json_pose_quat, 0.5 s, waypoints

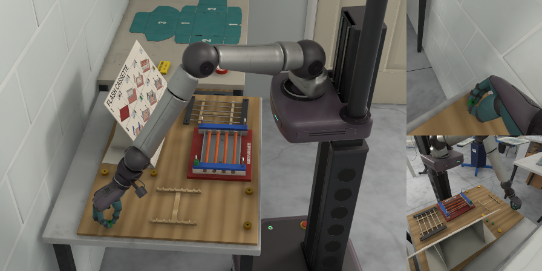R 685 217 45, 1 0 -100, 94 34 0, 6, tips 15 36 124, 24 56 125, 6 56 124, -10 40 59, -21 40 53. Base. Camera 482 1424 1345, -6 -77 -63, -100 9 -1
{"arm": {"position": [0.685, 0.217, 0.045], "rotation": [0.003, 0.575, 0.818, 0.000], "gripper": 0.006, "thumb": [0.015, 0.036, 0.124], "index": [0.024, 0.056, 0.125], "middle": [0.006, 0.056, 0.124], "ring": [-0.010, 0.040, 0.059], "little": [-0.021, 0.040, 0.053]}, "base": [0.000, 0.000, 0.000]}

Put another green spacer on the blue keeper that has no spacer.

{"arm": {"position": [0.624, 0.136, 0.091], "rotation": [0.002, 0.620, 0.785, -0.001], "gripper": 0.000, "thumb": [0.016, 0.052, 0.118], "index": [0.022, 0.048, 0.122], "middle": [0.006, 0.050, 0.122], "ring": [-0.010, 0.042, 0.056], "little": [-0.021, 0.041, 0.052]}}
